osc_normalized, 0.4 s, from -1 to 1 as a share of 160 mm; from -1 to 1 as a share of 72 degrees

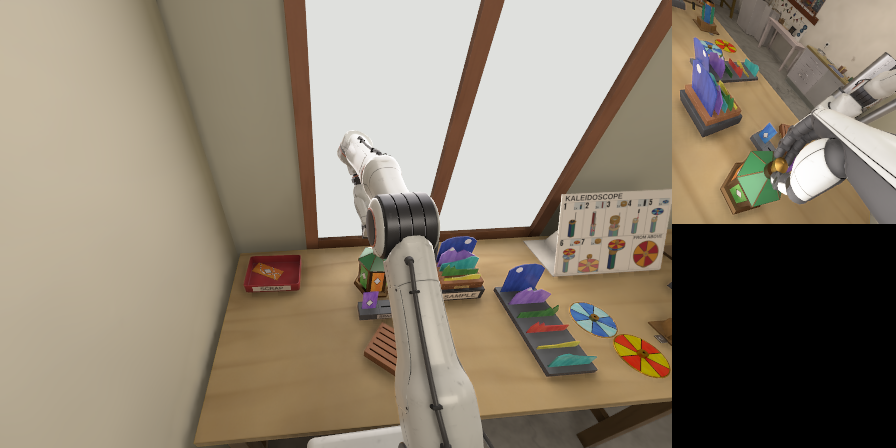R 649 -62 209, 0 1 -100, -93 -37 0, 21, tips 22 45 176, 34 88 177, 9 87 177, -15 61 79, -31 60 72. Base. Camera 27 146 819, 76 -9 -64, -12 -99 0

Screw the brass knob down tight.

[-0.004, -0.003, 0.009, -0.003, 0.000, 0.086, 0.59, 0.001, -0.052, 0.009, 0.005, 0.038, 0.005, 0.000, 0.039, 0.006, 0.002, -0.006, -0.001, 0.000, 0.000, 0.000, 0.000, 0.000, 0.000]
